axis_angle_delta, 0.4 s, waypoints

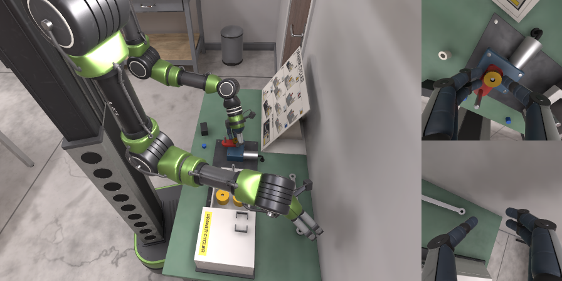R 482 -455 195, 54 -32 -78, 12 -88 45, 48, tips 0 -33 145, 12 32 147, -12 32 147. L 389 -16 78, -1 2 -100, 16 -99 -3, 31, tips 0 24 145, 12 -25 147, -12 -24 146. Base. Camera 224 -687 901, 6 64 -76, 98 -18 -8

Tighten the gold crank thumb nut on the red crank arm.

right position: 0.0 0.0 0.0; gripper: 4.9; thumb: 0.0 0.0 0.0; index: 0.0 0.0 0.0; middle: 0.0 0.0 0.0
left position: 0.3 -0.2 0.2; rotation: -0.04 -0.04 1.00 23.2; gripper: 3.2; thumb: 0.0 0.1 0.1; index: 0.0 0.0 0.0; middle: 0.0 0.0 0.0
base: 0.0 0.0 0.0
